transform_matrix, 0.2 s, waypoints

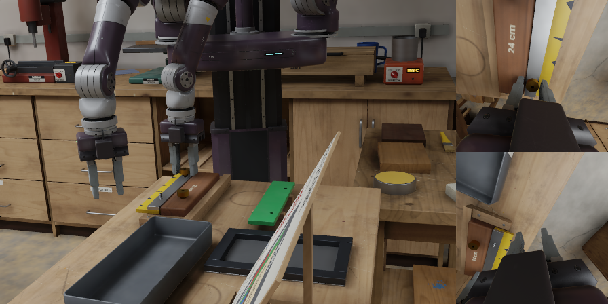R 564 -305 91, 0 0 -100, 34 -94 0, 38. L 348 -166 59, -1 0 -100, -31 -95 0, 35. Base. Camera 1640 -26 478, -96 -3 -28, -1 100 -5
right matrix: 0.942 0.336 -0.004 0.564 0.336 -0.942 0.000 -0.305 -0.004 -0.002 -1.000 0.091; gripper: 0.038
left matrix: 0.951 -0.309 -0.006 0.348 -0.309 -0.951 0.002 -0.166 -0.006 0.000 -1.000 0.059; gripper: 0.035
base: 0.000 0.000 0.000

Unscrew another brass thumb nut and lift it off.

right matrix: 0.942 0.336 -0.004 0.564 0.336 -0.942 0.001 -0.305 -0.004 -0.002 -1.000 0.091
left matrix: 0.713 -0.701 -0.004 0.348 -0.701 -0.713 0.006 -0.166 -0.007 -0.001 -1.000 0.058
